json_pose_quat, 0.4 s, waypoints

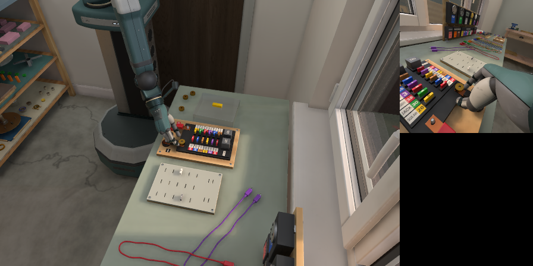R 506 430 745, -7 47 -88, 99 15 0, 14, tips 16 28 124, 15 72 126, 6 43 74. Base. Camera 1184 658 1533, -67 -14 -73, -20 98 -1
{"arm": {"position": [0.506, 0.430, 0.745], "rotation": [0.184, -0.630, -0.737, -0.159], "gripper": 0.014, "thumb": [0.016, 0.028, 0.124], "index": [0.015, 0.072, 0.126], "middle": [0.006, 0.043, 0.074]}, "base": [0.000, 0.000, 0.000]}

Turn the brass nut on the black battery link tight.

{"arm": {"position": [0.529, 0.465, 0.745], "rotation": [0.186, -0.624, -0.743, -0.155], "gripper": 0.012, "thumb": [0.016, 0.028, 0.125], "index": [0.015, 0.065, 0.126], "middle": [0.006, 0.043, 0.073]}, "base": [0.000, 0.000, 0.001]}
